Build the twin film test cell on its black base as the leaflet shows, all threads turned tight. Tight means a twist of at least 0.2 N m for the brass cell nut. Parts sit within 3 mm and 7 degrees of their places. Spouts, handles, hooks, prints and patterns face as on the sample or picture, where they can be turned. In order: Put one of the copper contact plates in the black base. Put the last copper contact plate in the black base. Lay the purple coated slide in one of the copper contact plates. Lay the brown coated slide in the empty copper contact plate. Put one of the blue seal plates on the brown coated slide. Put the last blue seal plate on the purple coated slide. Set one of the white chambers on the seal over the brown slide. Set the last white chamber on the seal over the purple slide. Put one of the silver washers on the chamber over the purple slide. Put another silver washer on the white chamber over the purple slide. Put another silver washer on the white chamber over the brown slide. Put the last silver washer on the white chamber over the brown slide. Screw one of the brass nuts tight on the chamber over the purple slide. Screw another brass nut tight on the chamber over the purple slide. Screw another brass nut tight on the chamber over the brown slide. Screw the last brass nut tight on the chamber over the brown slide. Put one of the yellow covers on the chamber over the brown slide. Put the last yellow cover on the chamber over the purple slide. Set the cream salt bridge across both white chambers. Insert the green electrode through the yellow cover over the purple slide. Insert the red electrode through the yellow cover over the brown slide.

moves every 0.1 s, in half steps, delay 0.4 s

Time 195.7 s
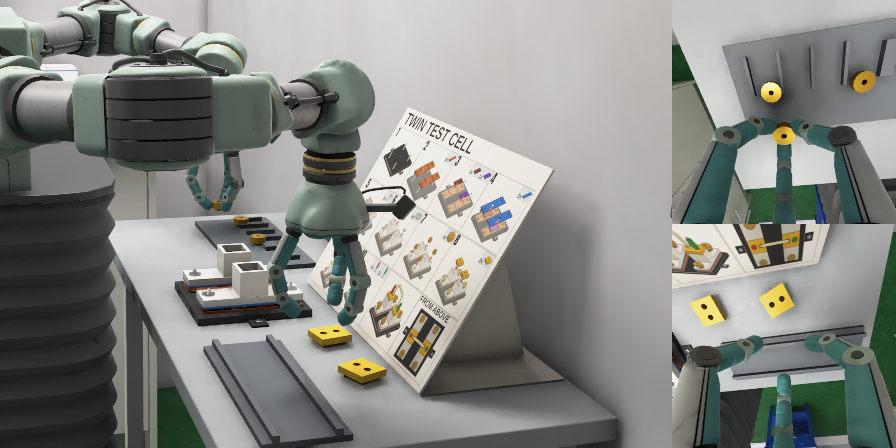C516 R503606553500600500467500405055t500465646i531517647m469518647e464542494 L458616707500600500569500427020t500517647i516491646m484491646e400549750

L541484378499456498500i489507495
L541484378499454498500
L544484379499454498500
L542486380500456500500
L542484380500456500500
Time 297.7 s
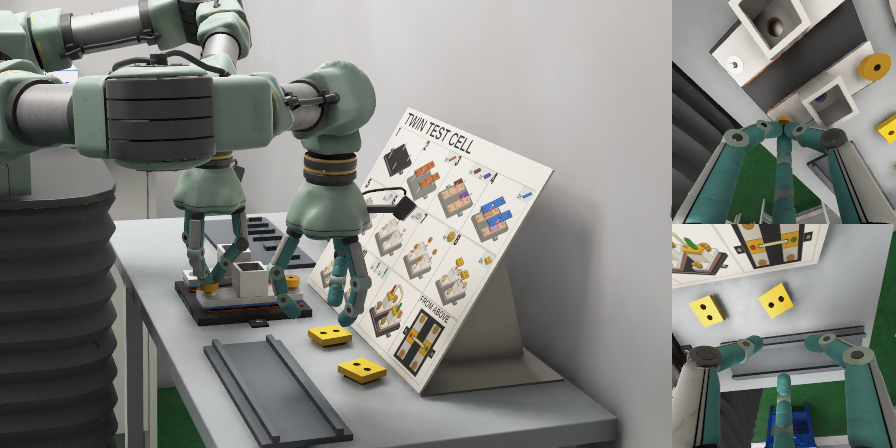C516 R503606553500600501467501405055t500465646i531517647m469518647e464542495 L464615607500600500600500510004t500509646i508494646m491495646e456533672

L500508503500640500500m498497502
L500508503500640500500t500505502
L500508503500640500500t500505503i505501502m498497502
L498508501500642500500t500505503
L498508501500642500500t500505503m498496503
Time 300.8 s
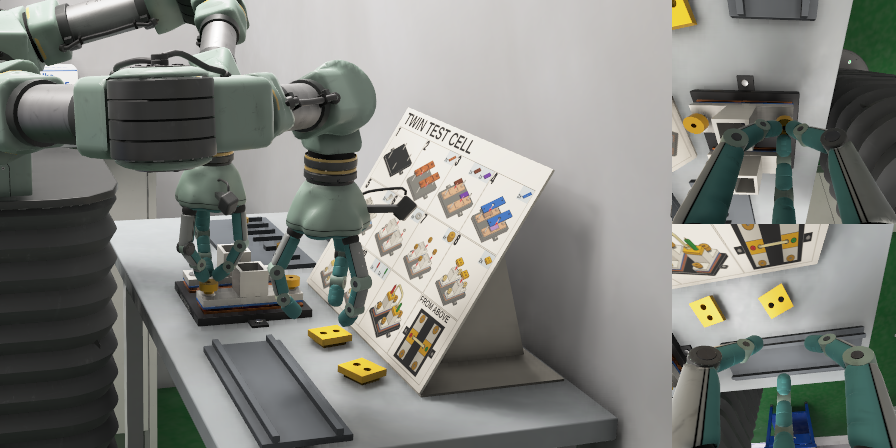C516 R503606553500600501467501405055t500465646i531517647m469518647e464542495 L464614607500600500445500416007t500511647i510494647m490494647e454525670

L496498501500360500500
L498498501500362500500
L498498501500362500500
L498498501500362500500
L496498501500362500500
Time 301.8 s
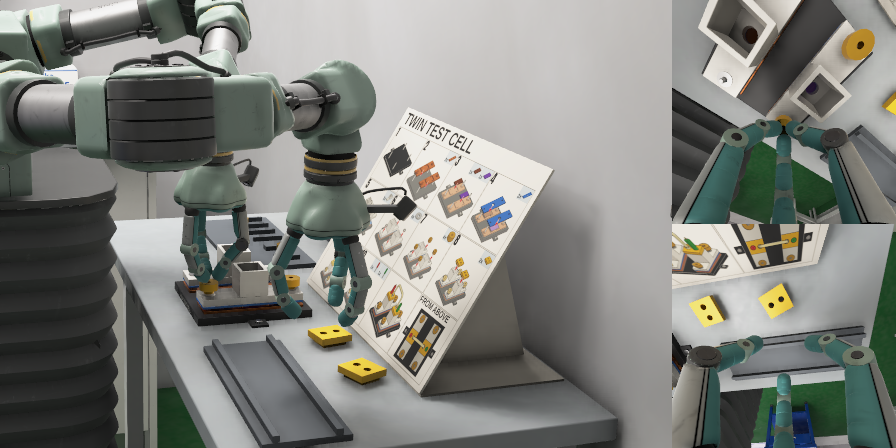C516 R503606553500600501467501405055t500465646i531517647m469518647e464542495 L464614607500600500600500507007t500511647i510494647m490494647e455530672

L498498501500360500500
L497500503500370500500
L498506501500412500500
L497514500500466500500
L497512500500538500500
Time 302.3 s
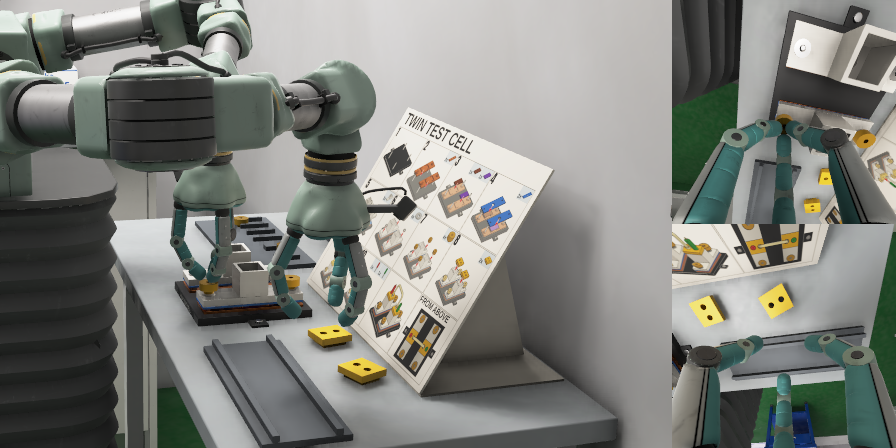C516 R503606553500600501467501405055t500465646i531517647m469518647e464542495 L464614607500600500537500593007t500511647i510494647m490494647e456534673

L496510501500594500500
L497508503500628500500
L497508503500640500500
L497508503500642500500
L497508503502642499500t500498499i501500501m499498501
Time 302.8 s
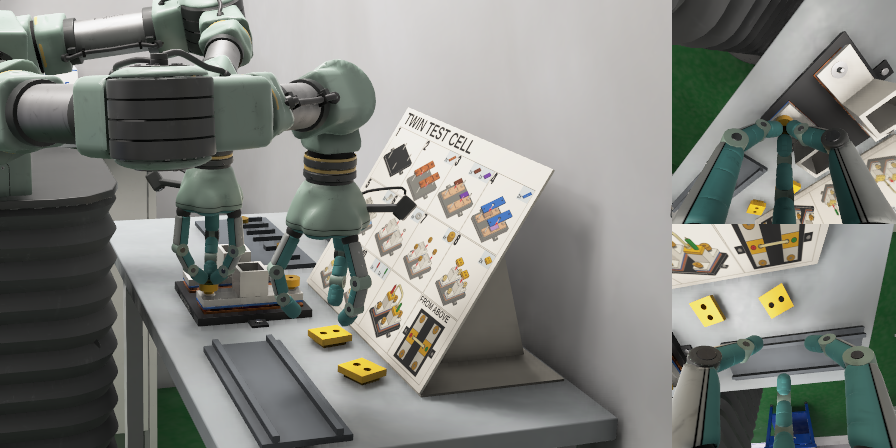C516 R503606553500600501467501405055t500465646i531517647m469518647e464542495 L464615607500600500505500600006t500512647i509495646m491495646e457537674

L497508503502642499500
L497508503500642500500i502500502m498498502
L497508503501640502500
L497508503500640500500i503500502
L497508503502642499500i504500502m498497502
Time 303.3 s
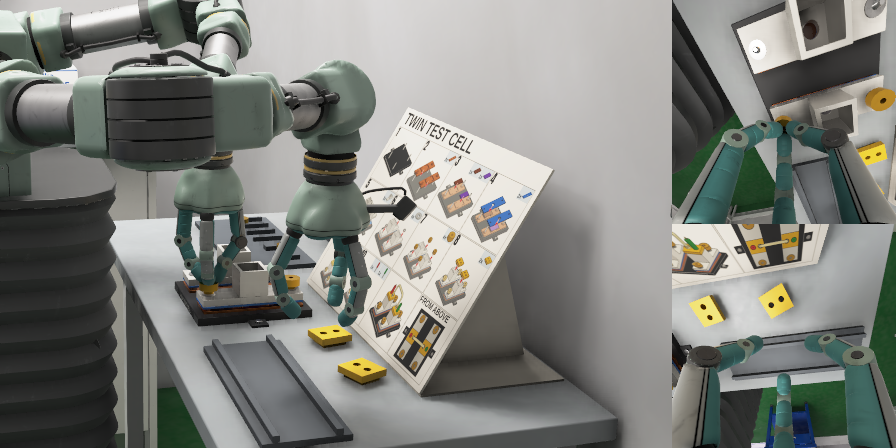C516 R503606553500600501467501405055t500465646i531517647m469518647e464542495 L464616607500600500591500542005t500511647i508494646m491495646e456533673

L497508503500642500500
L498508504500642500500i505500502m497496502
L500508503500640500500i506500503m497496503
L500508503500642500500
L500508503500642500500i507500503m497496503
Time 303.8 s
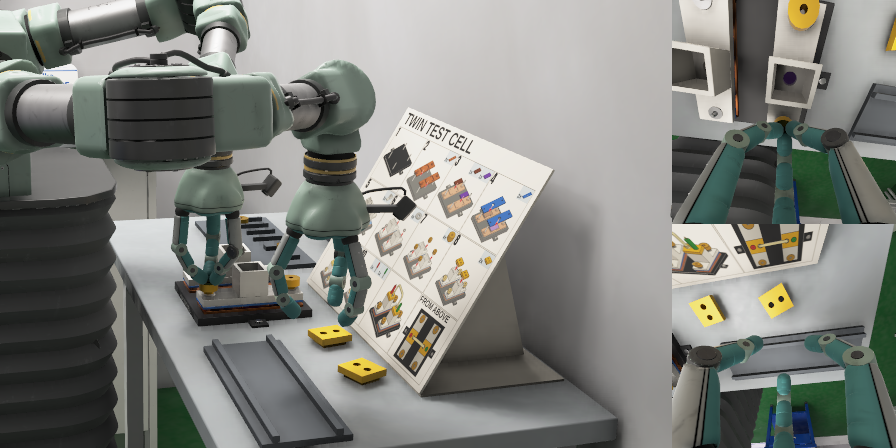C516 R503606553500600501467501405055t500465646i531517647m469518647e464542495 L464616607500600500578500437004t500511647i507494646m491496646e455529671

L500508503499642498500m497495503
L500510503499640498500i508499503
L500510503499640498500m497495503
L501510502500642500500i508499503
L500510500500642500500m496494503
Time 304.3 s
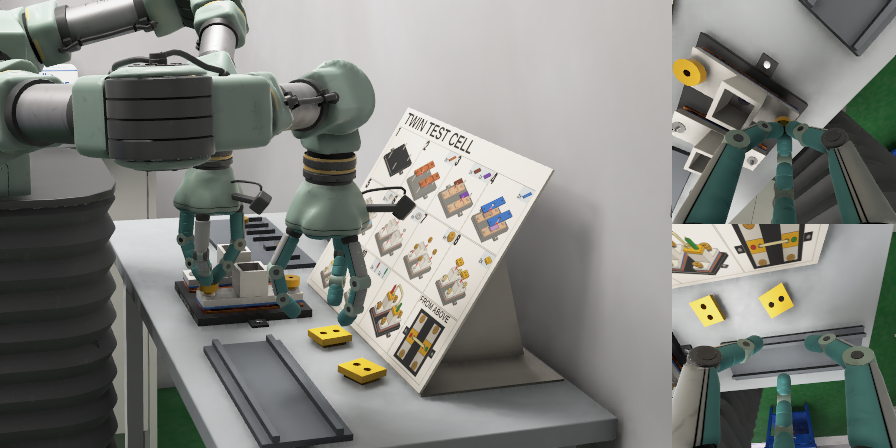C516 R503606553500600501467501405055t500465646i531517647m469518647e464542495 L464616607499600500478500402004t500511647i507495646m491496646e454527669

L500510500500642500500
L500510500499642498500t500498499i508498503m496493503
L500510500500634500500i509498504
L500510500500592500500m496492504
L499508498500546500500
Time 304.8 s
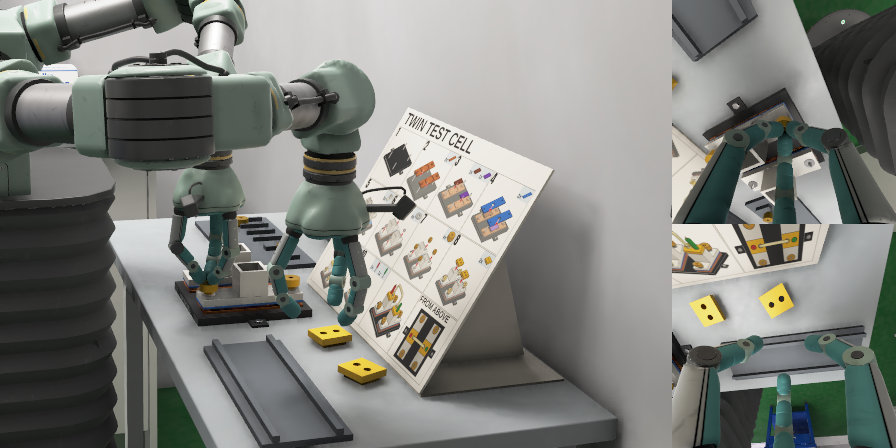C516 R503606553500600500467501405055t500465646i531517647m469518647e464542495 L464616607500600500403500476005t500511647i508495646m491496646e454525669

Li509497504m495491504
hold
Lt500497499i509496504
Lm495490504
L497500500
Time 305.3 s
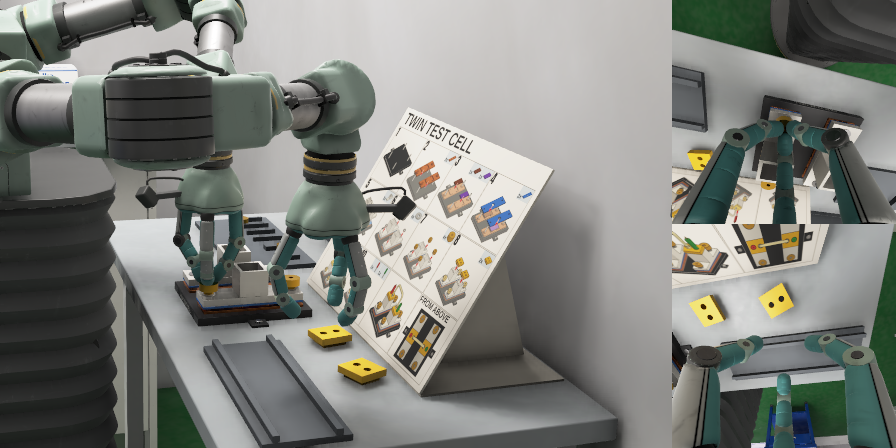C516 R503606553500600500467501405055t500465646i531517647m469518647e464542495 L464616607500600500412500548005t500512647i509496646m491496646e453524668

L499492498500494500500t500497498i509495504m494490504
L499490498500452500500m494491503
L498494501500406500500t500501500i501498500m498499500
L497496503500374500500i494502498m502503499
L495496504499364498500t500502501i493503497m503506497
L496496501499362498500m503506498
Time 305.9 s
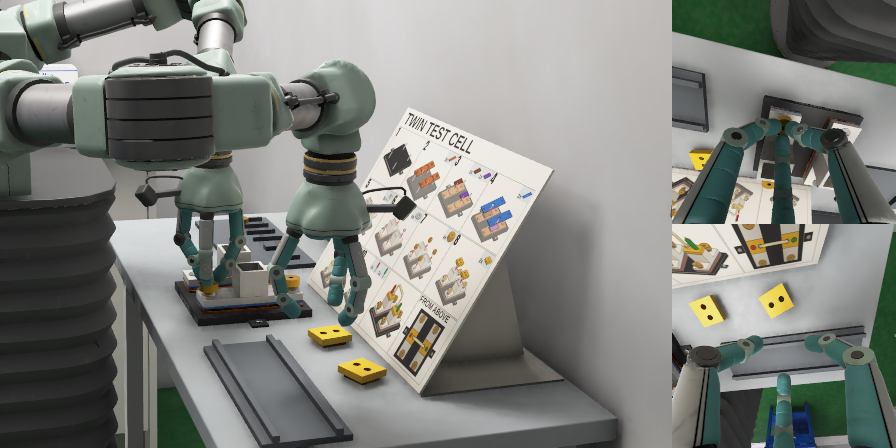C516 R503606553500600501467501405055t500465646i531517647m469518647e464542495 L464615607500600500412500547010t500510646i514494649m489490649e453523668

L496498501500362500500
L498498501500362500500e502504499
L498498501500362500500i499500500
L498498501500362500500
L496498501500360500500
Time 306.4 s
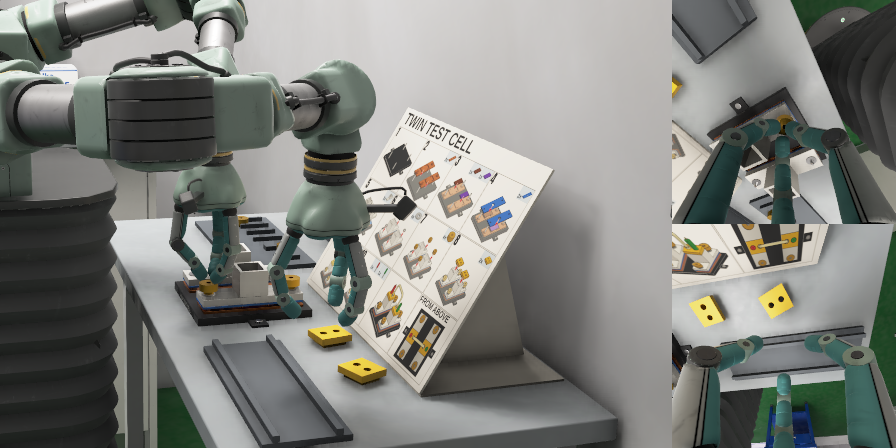C516 R503606553500600501467501405055t500465646i531517647m469518647e464542495 L464614607500600500409500458009t500510646i511494647m489492647e453524669

L497498503500360500500
L497498503500362500500
L497498503502362499500
L497498500502362499500
L497498500500362500500
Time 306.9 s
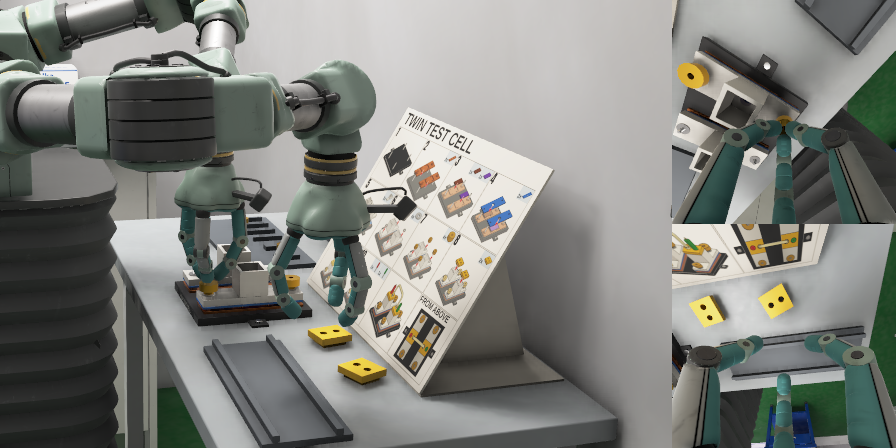C516 R503606553500600501467501405055t500465646i531517647m469518647e464542495 L464615607500600500509500400007t500511646i510494647m490494647e454525669

L497498500499362498500
L497496503500362500500
L496496501500362500500
L497498503500360500500
L497498500500360500500e503508500
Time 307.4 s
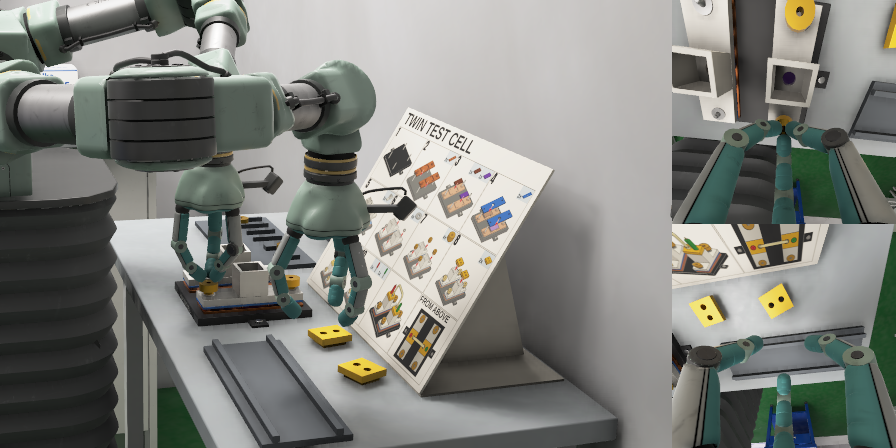C516 R503606553500600501467501405055t500465646i531517647m469518647e464542495 L464615607500600500588501453007t500511646i510494647m490494647e454527670

L497498500500362500500
L497498500500362500500
L496498501500362500500
L497500503500370500500
L497508503500412500500
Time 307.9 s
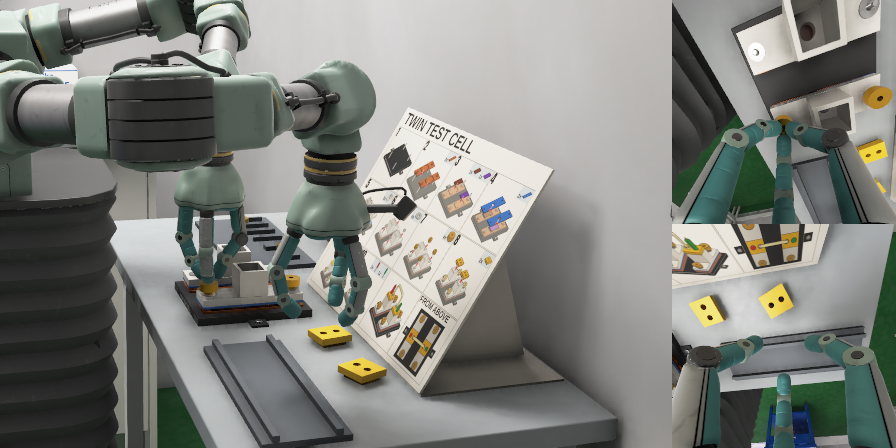C516 R503606553500600501467501405055t500465646i531517647m469518647e464542495 L464615607500600500581500559007t500511646i510494647m490494647e455529672

L498516501500466500500
L498512501500538500500
L497510503500594500500
L497510503502628499500t500501501
L497510503502638499500
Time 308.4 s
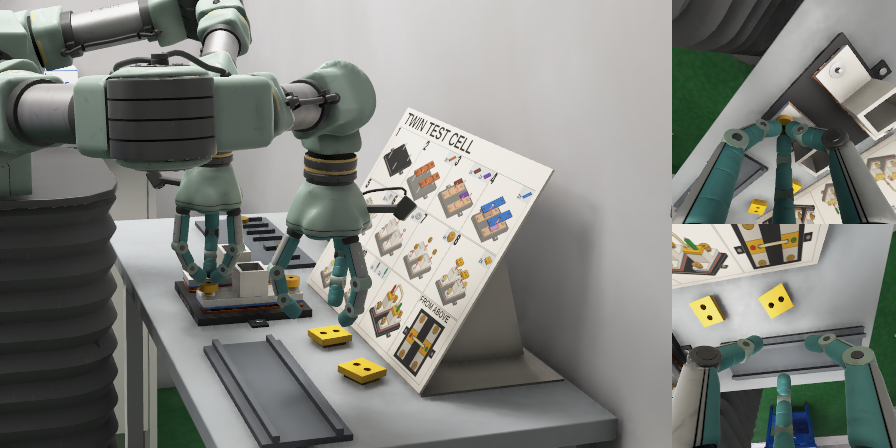C516 R503606553500600501467501405055t500465646i531517647m469518647e464542495 L464615607500600500493500600007t500511646i510494647m490494647e456532673

L497510503502642499500m500498501
L498510504501642502500i502500501
L498510504501642502500t500502501
L500510503500640500500
L500510503500642500500t500503502m499498502
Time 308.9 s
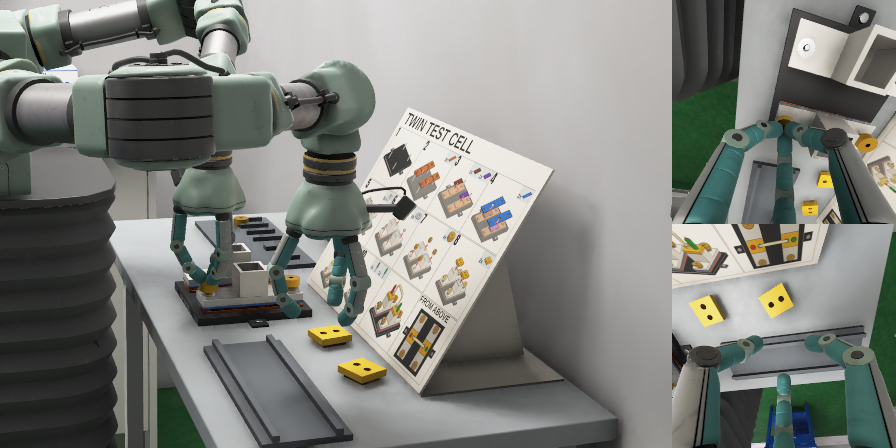C516 R503606553500600501467501405055t500465646i531517647m469518647e464542495 L464616607500600500555500584004t500510646i508494646m491496646e455530671

L500510503500642500500i503501502
L500510503500642500500t500504502m498498502
L500510503500640500500
L500510503499642498500t500505502i504501501
L500510503499642498500m498497501
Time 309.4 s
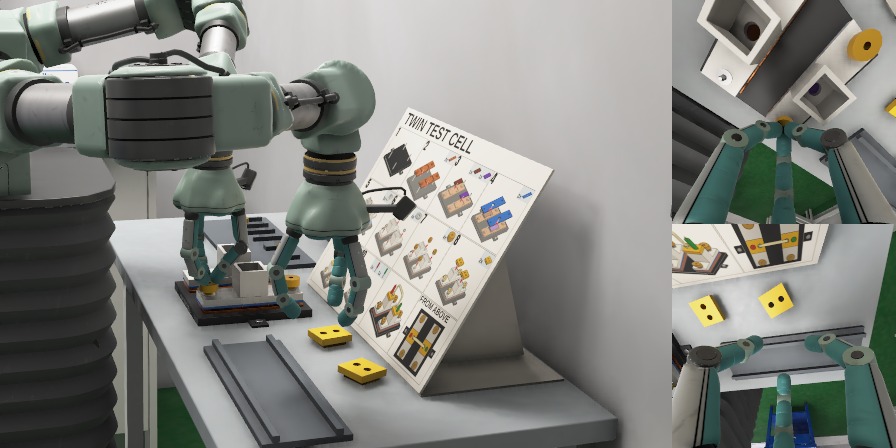C516 R503606553500600501467501405055t500465646i531517647m469518647e464542495 L464616607500600500599500488004t500509646i508494646m492495646e455528670

L500510500500642500500t500505502
L500510500500640500500i505502502m497497502
L498510501500642500500
L498510501499642498500t500506503
L498510501499642498500
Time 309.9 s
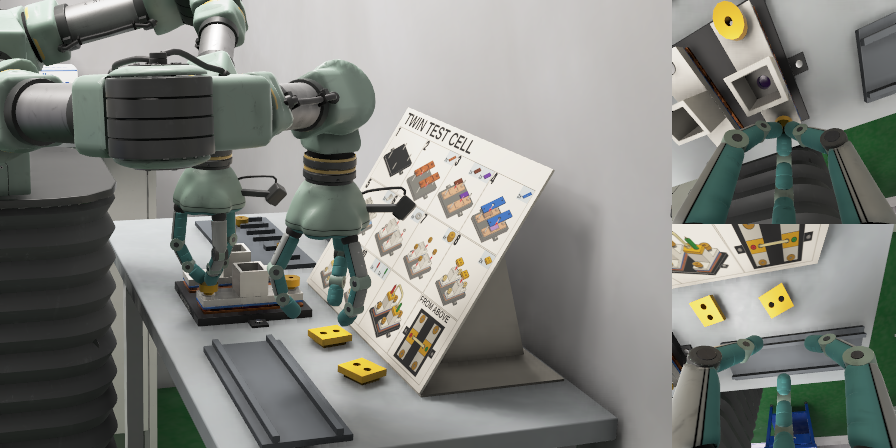C516 R503606553500600501467501405055t500465646i531517647m469518647e464542495 L464616607500600500533500405004t500510646i508494646m491495646e454526669

L498510501500642500500i505500502m498496502
L498510501500642500500
L497512500500640500500i504499502
L497512500500640500500t500506502i504498502m498496502
L497512503502634499500
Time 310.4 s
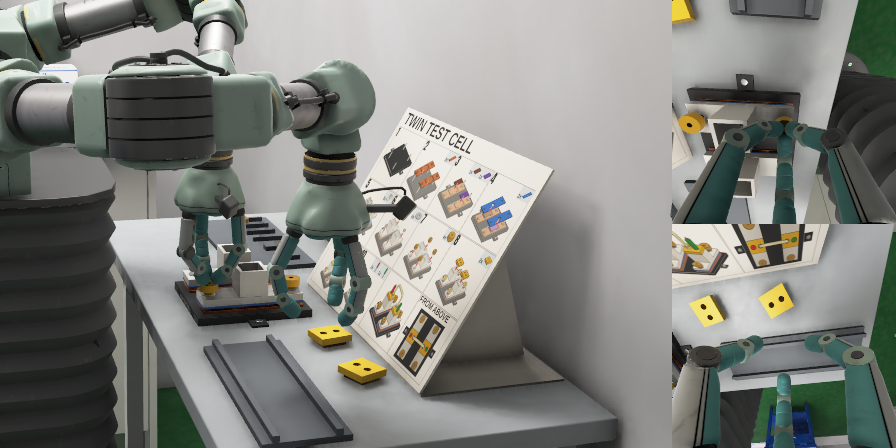C516 R503606553500600500467501405055t500465646i531517647m469518647e464542495 L464616607500600500430500429005t500510646i509496646m490496646e454524669

L497512503500594500500i504497502m498495502
L497510503500546500500
Lt500505503
Li504496503
hold
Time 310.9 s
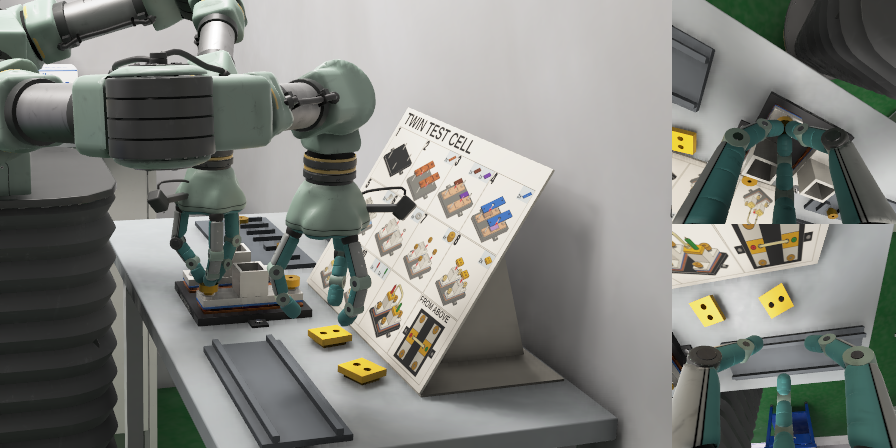C516 R503606553500600501467501405055t500465646i531517647m469518647e464542495 L464616607500600500405500530005t500511646i510497646m490495646e453523668

Li504496503
L498500501m497496502
L498492501500494500500i504495502
L498492501500454500500t500504502
L497492503500408500500t500497499m499500501
L496496501500378500500t500496498i498501499m501503499
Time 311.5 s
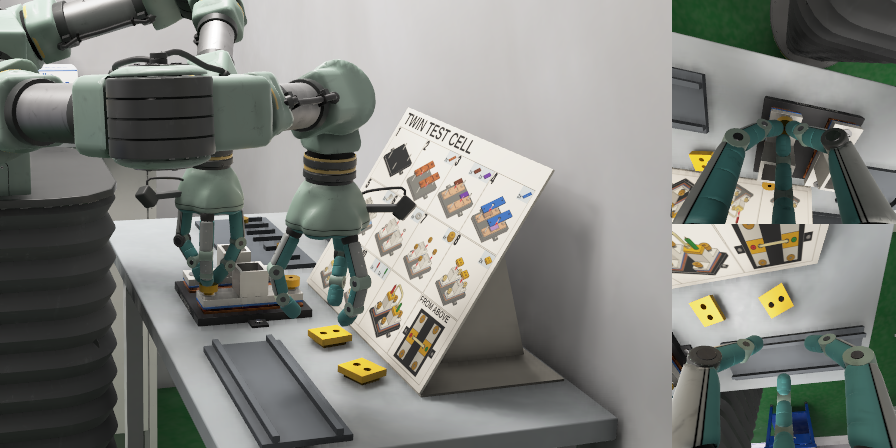C516 R503606553500600501467501405055t500465646i531517647m469518647e464542495 L464616607500600500412500548006t500511647i510496647m491494647e453523668

L496496501502368499500t500496498i497503498m502504498
L496498501502366499500
L498498501499366498500i498502499e500500497
L498498501499366498500
L497498503500366500500
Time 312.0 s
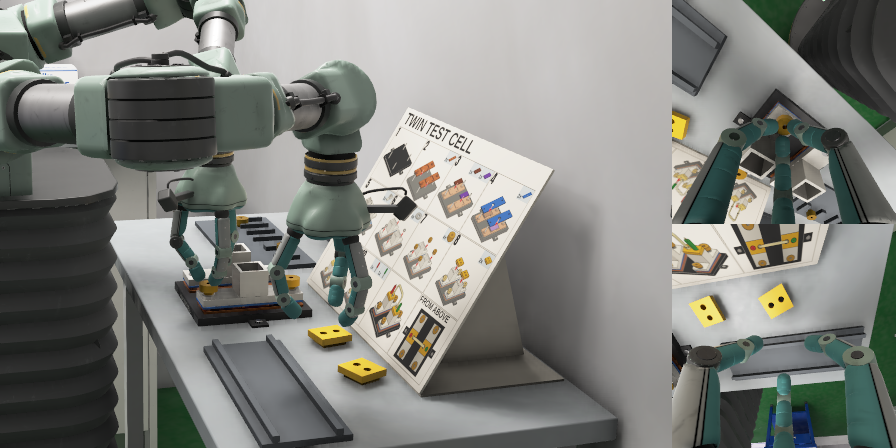C516 R503606553500600501467501405055t500465646i531517647m469518647e464542495 L464615607499600500400499492012t500513648i512492648m489492648e453523668

L497498503500366500500
L497498503500366500500
L498498501500366500500
L496498501500366500500
L496498501500366500500
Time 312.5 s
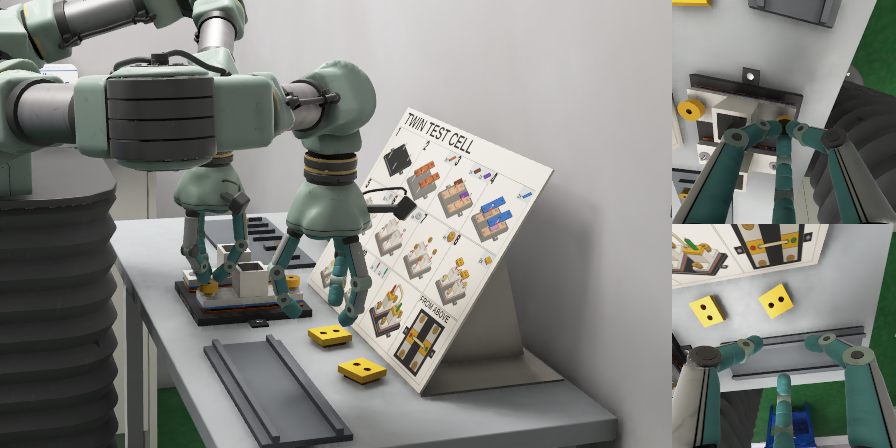C516 R503606553500600501467501405055t500465646i531517647m469518647e464542495 L464615607500600500460500408007t500511647i510494647m490494647e453522668

L496498501500366500500
L497498503500366500500
L498498501500366500500
L497498500502366499500
L497500500502374499500
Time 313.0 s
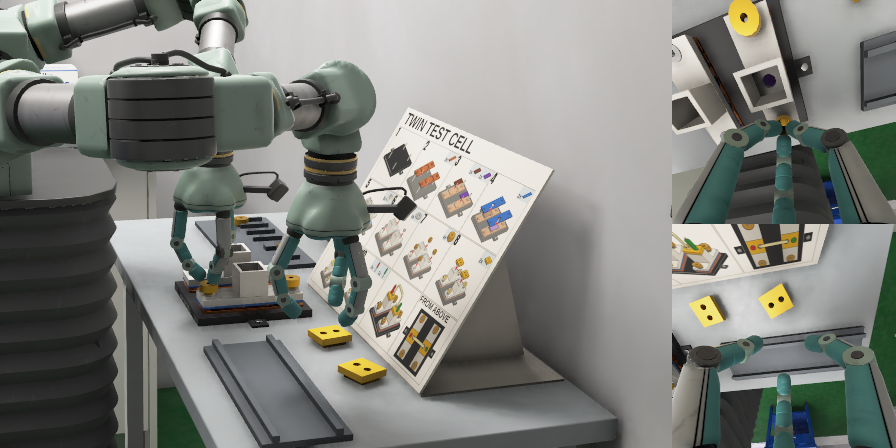C516 R503606553500600501467501405055t500465646i531517647m469518647e464542495 L464615607500600500562500421007t500511647i510494647m490494647e453524669

L497508500500414500500e502508496
L497514503500466500500
L497512503500534500500
L498510501500586500500
L498512501500616500500m500499501
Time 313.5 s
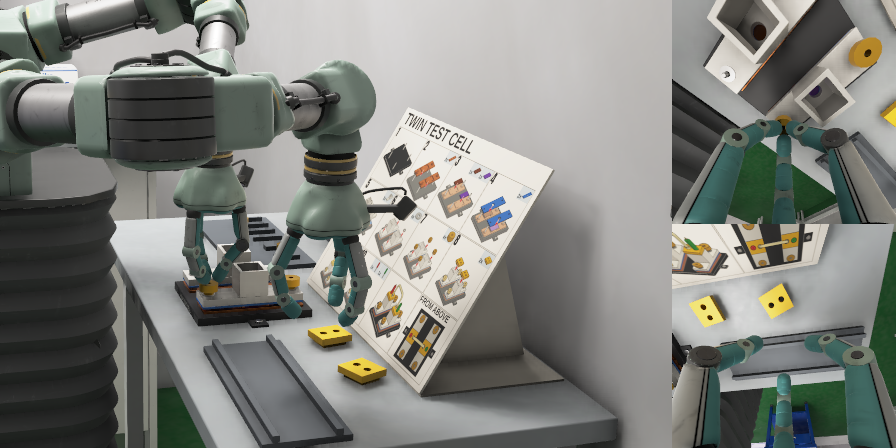C516 R503606553500600501467501405055t500465646i531517647m469518647e464542495 L464615607500600500599500513007t500511647i510494647m490494647e454525669

L498514501500626500500
L497516503500626500500i503500502m499498502
L497518503500626500500m499497502
L498520504500628500500i504501502
L500522503500628500500i505502503m500495503
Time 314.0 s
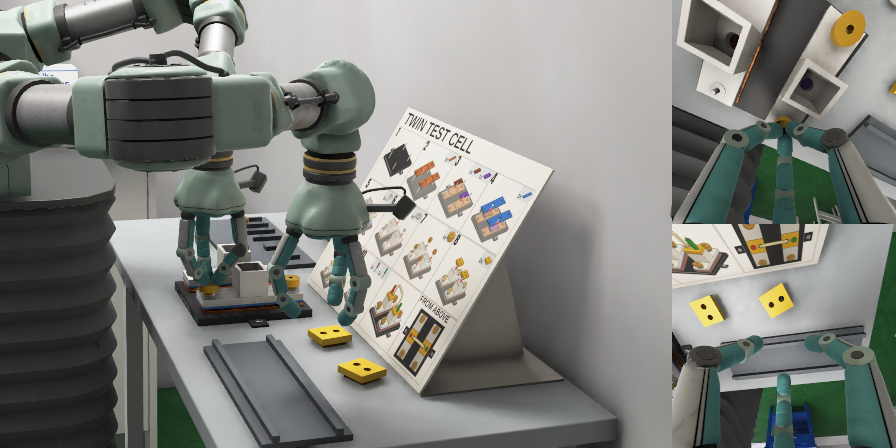C516 R503606553500600501467501405055t500465646i531517647m469518647e464542495 L464616607500600500596500470004t500511647i507494645m491496645e454525669

L500522503500628500500m500494503
L500522503500628500500i507503503m500493503
L500524503500628500500i507503504m499492504
L500522503500628500500i509503504m498490504
L498522504500628500500i511503504m498489504
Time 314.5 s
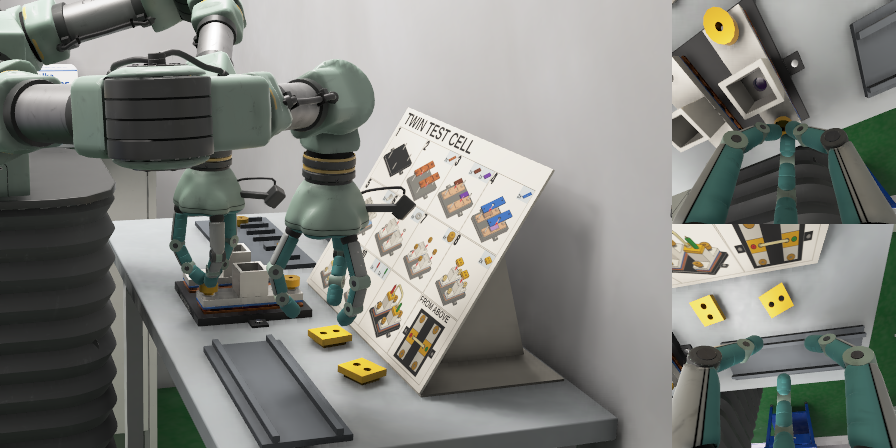C516 R503606553500600501467501405055t500465646i531517647m469518647e464542495 L464616607500600500527500404005t500511647i506492645m490500645e453524668

L497522503500620500500
L497522503503584500500i513503505m497487505
L498522504503544500500i514503505m496486505
Li514502505m496485505
L498522507500506500500i515502505m496484505
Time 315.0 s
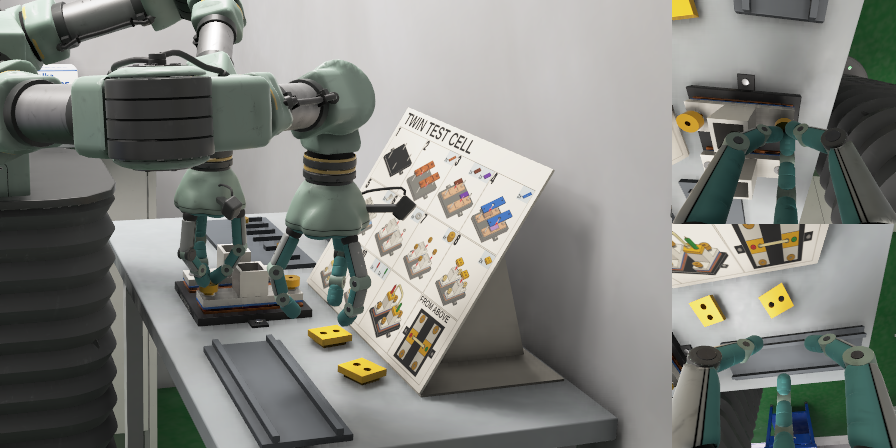C516 R503606553500600501467501405055t500465646i531517647m469518647e464542495 L464616606500600499434500425002t500511646i503492645m492500645e453524668

Li516502505
Lm495483505
Li517502506m494482506
Li517502506m493482506
Li517502506m492484506
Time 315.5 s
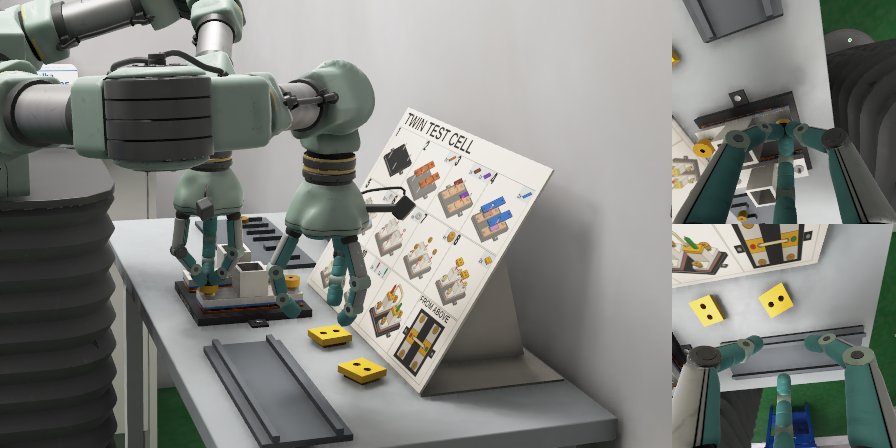C516 R503606553500600501467501405055t500465646i531517647m469518647e464542495 L464616606500600499416500446002t500511646i506495645m492499645e453523667

L500520503i518502506m491485506
L500510503i518501506m490485506
L498500501t500504500i522499506m485484506
L498496501t500514500i529491504m476480504
L497494503t500513499i521489501m474484502
Lt500508500i499492497m485496500
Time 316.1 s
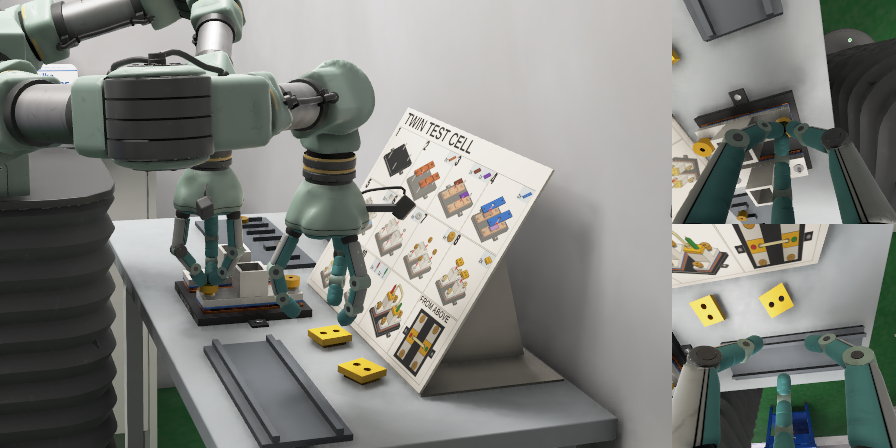C516 R503606553500600501467501405055t500465646i531517647m469518647e464542495 L464616607501600499416500446004t500512647i508496646m494493645e453523668

L494494502500500500500i489497497m501510498
L496496501i488499497m508513497
Lt500499500
L498498501500498500500m505505498
hold
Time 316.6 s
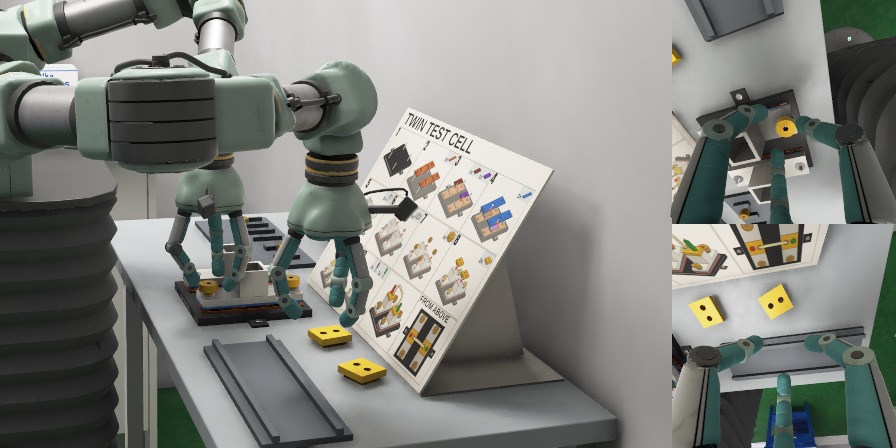C516 R503607553500600501467500405055t500465646i531517647m469518647e464542495 L464615607500600500416500446049t500524647i533489649m471475649e453522668

L497506503m501501500
L496512501
L496518501
L497518500
L498512501
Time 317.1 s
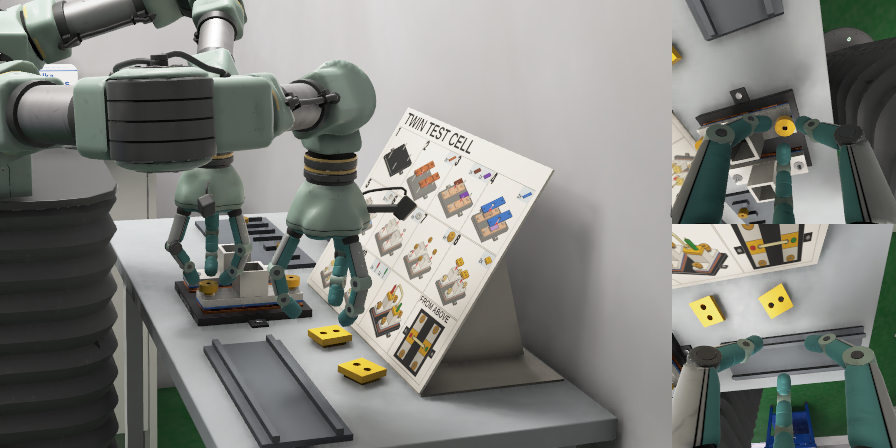C516 R503606553500600501467501405055t500465646i531517647m469518647e463542495 L464615607500600500416500445032t500523647i521488646m479488647e453522668

hold
hold
hold
Lt500494500i496502500m504503500
L498498501500502500500
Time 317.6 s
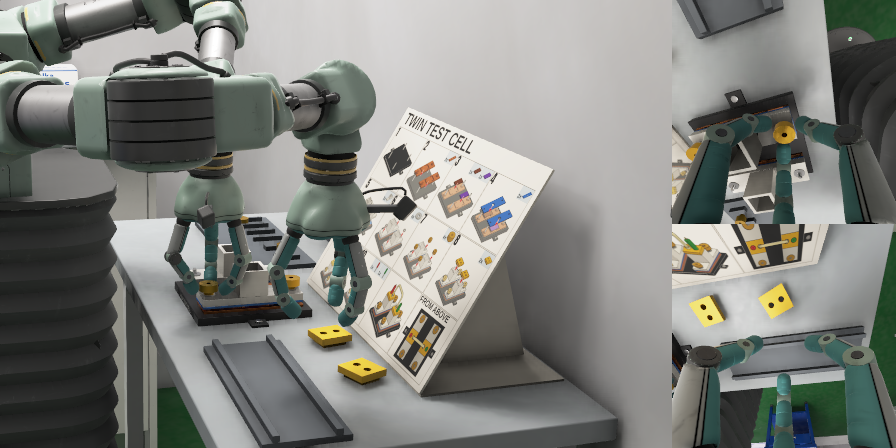C516 R503606553500600501467501405055t500465646i531517647m469518647e463542495 L464619607500600500416500445032t500523647i521488646m480488647e454525667

Lt500494500m504503500
L498498501500502500500t500499500i496502501m505503500
L498498501499502498500t500500499i496502500m501500500
L498500501499504498500i496502500
L498500501500510500500i495503500m500500499
L496498501500514500500t500488495i489507494m514508493
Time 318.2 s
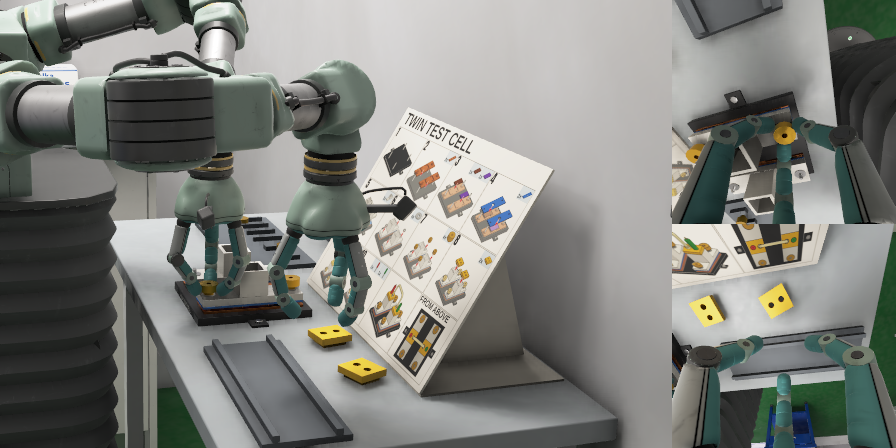C516 R503606553500600501467501405055t500465646i531517647m469518647e463542495 L464619607500600500416500446024t500519648i518490646m483490647e454525667

L496498501500518500500t500480491i480512487m524514486
L496498501500518500500t500479490i478513484m526515484
L497496503500520500500t500479490i477514484m527515483
L497496503500518500500t500477488i475516481m530516480
L497496503500516500500t500475486i473518478m533517477
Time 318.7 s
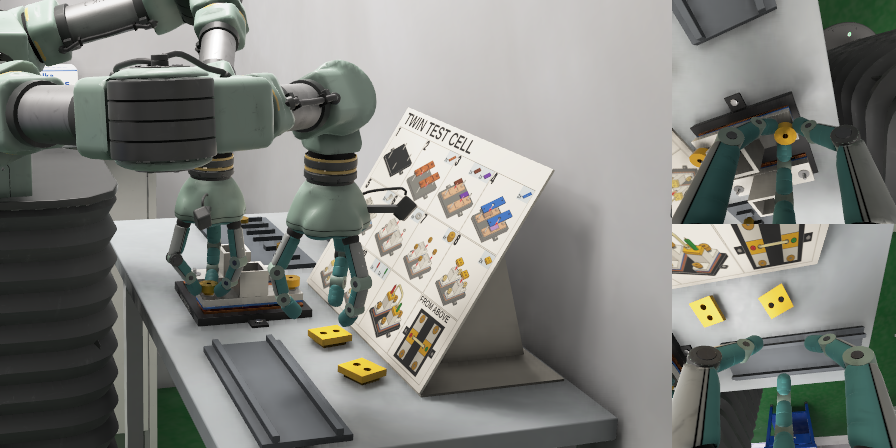C516 R503607553500600501467501405055t500465646i531517647m469518647e464542495 L464619607500600500412500452020t500519646i514492647m484491647e454525667

L497496503500512500500t500474485i472519477m534517475
L497496503499510498500
L498496501499510498500m534515476
L497496500500510500500
L497496500502510499500t500479489i477517483m527510483
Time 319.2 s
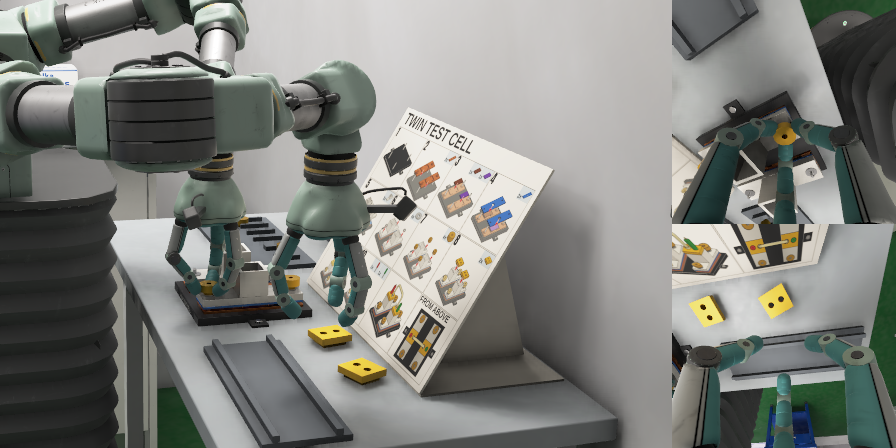C516 R503606553500600501467501405055t500465646i531517647m469518647e464542495 L464619607499600500406500465018t500518646i513491646m484493646e454525667

L497496500502510499500t500481491i480516485m525508486
L497496500500510500500i480517485
L497496500500510500500t500479489i477519482m529510483
L498496501499510498500t500477487i474521479m532511479
L498496501499510498500t500474485i472523475m535512476
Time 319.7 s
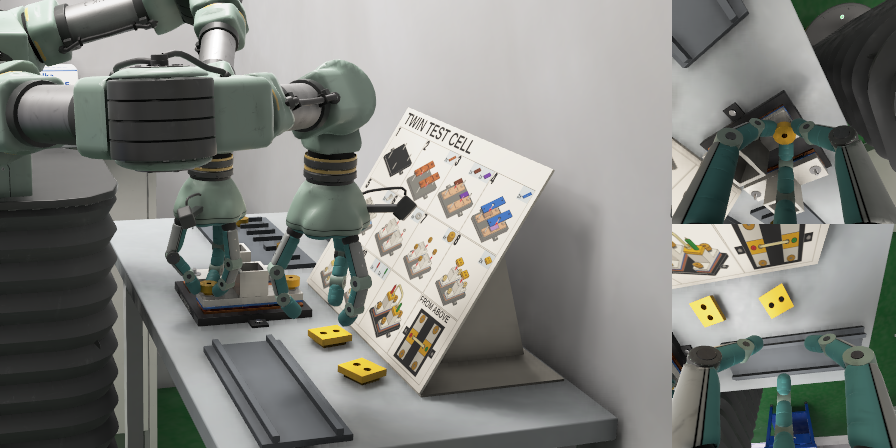C516 R503606553500600501467501405055t500465646i531517647m469518647e463542495 L464619607500600500404500473018t500518646i513490646m484494646e454525667

L497496500500510500500
L497496500500510500500
L499496498500510500500m535510476
L499496498500510500500
L499496498500510500500i473525475
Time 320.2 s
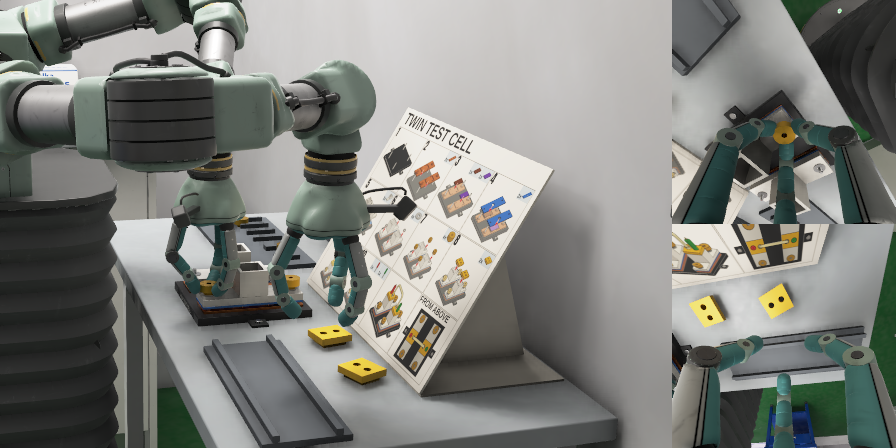C516 R503606553500600501467501405055t500465646i531517647m469518647e463542495 L464619607500600500402500480018t500517646i513490646m484495646e454525667

hold
L499496498499506498500t499475485m536509476
hold
L497496500499504498500t499475485i474526475m536508476
L499496498500504500500
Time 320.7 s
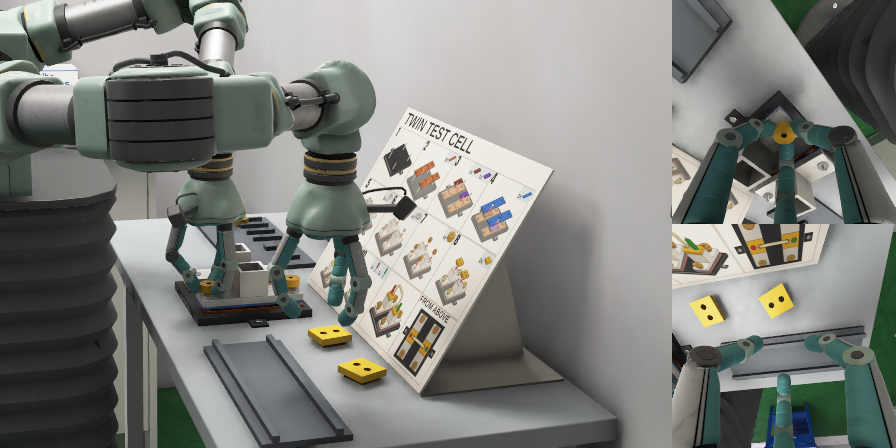C516 R503606553500600500467500405055t500465646i531517647m469518647e463542495 L464619607500600500401500487018t500517646i513489646m484495646e454525667

L499496498500504500500
Li474527475m537507476
hold
hold
L497498500500500500500
